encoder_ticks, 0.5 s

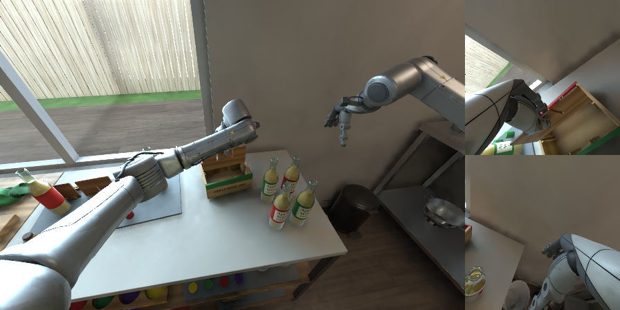R joints 57 71 -35 91 -114 77 -148, 683 -361 1133, 0 0 -100, 100 -5 0, 104, tips 9 -10 133, 25 112 135, 7 113 135, -11 113 131. L joints 67 16 -55 75 32 -103 72, 742 41 993, -20 13 -97, -93 -34 14, 0, tips 17 -41 135, 25 -57 134, 6 -56 133, -11 -44 72. Torso joints 779. Base. Camera 142 -2 1487, 76 1 -65, 1 -100 0
2693,2854,1653,3088,750,2923,363,104,9,-10,133,25,112,135,7,113,135,-11,113,131,2806,2229,1427,2896,2414,876,2870,0,17,-41,135,25,-57,134,6,-56,133,-11,-44,72,779,0,0,2048

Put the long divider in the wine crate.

2693,2853,1653,3088,750,2923,363,104,9,-10,133,25,112,135,7,113,135,-11,113,131,2795,2228,1422,2894,2404,887,2877,0,20,-58,130,23,-46,130,6,-47,127,-11,-43,72,779,0,0,2048
